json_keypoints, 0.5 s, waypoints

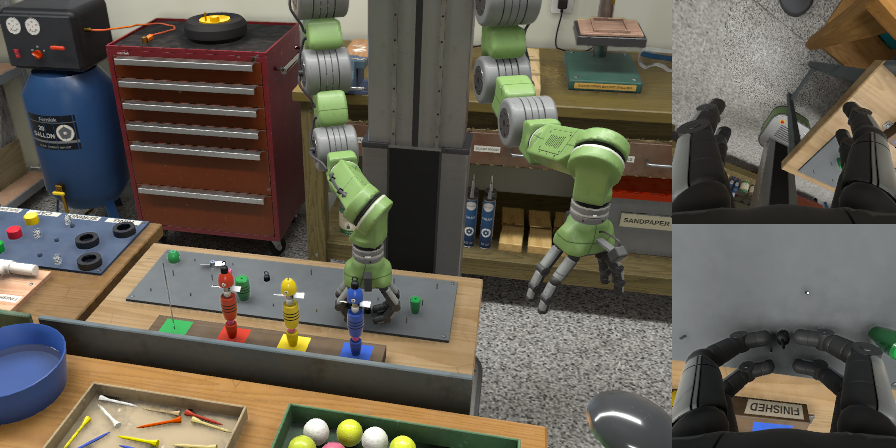R 476 -10 -2, 0 0 -100, -21 98 0, 20, tips 18 -19 131, 18 17 131, -18 17 130, -18 -19 130. L 538 366 162, 0 0 -100, 53 -85 -1, 126, tips 18 74 147, 18 -74 147, -18 -74 147, -18 74 147. Base. Camera 1589 222 871, -84 -22 -50, -24 97 -2
{"right": {"points": [476.4, -9.4, 118.2, 480.4, -29.5, -1.7, 472.0, 10.0, -1.8], "thumb": [18.1, -19.5, 130.5], "index": [18.4, 16.9, 130.5], "middle": [-18.4, 16.7, 130.5], "ring": [-18.4, -18.7, 130.0]}, "left": {"points": [538.2, 365.7, 281.9, 576.7, 304.4, 161.5, 498.9, 428.1, 162.2], "thumb": [18.4, 74.0, 146.6], "index": [18.4, -74.1, 146.5], "middle": [-18.4, -74.1, 146.5], "ring": [-18.4, 74.1, 146.5]}, "base": [0.0, 0.0, 0.000]}

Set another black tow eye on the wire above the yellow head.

{"right": {"points": [475.5, -9.7, 118.3, 478.0, -22.3, -1.7, 472.7, 2.3, -1.7], "thumb": [18.1, -12.2, 130.6], "index": [18.4, 7.7, 130.6], "middle": [-18.4, 7.4, 130.5], "ring": [-18.4, -10.8, 130.7]}, "left": {"points": [538.8, 365.2, 282.1, 576.5, 303.2, 161.8, 500.4, 427.9, 162.4]}, "base": [0.3, 0.4, -0.001]}
